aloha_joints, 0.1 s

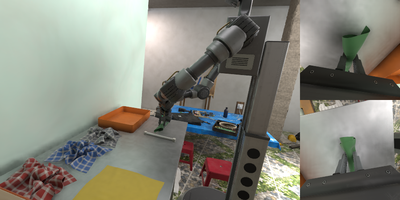R joints 21 -7 -35 64 35 -100 -93, 457 -100 26, -18 -14 -97, -98 -4 19, 19. L joints 41 17 -81 81 -45 -39 36, 447 23 28, 18 -31 -93, 98 4 18, 20. Torso joints 916. Base. Camera 143 1082 452, 35 -91 -21, -92 -38 8
[0.716, 0.288, -1.411, 1.419, -0.792, -0.673, 0.627, 0.18, 0.363, -0.118, -0.618, 1.120, 0.606, -1.746, -1.631, 0.18, 0.916, 0.000, 0.000, 0.000]

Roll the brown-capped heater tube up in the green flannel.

[0.716, 0.289, -1.411, 1.418, -0.794, -0.671, 0.627, 0.17, 0.307, -0.068, -0.699, 1.246, 0.653, -1.670, -1.579, 0.15, 0.916, 0.000, 0.000, 0.000]
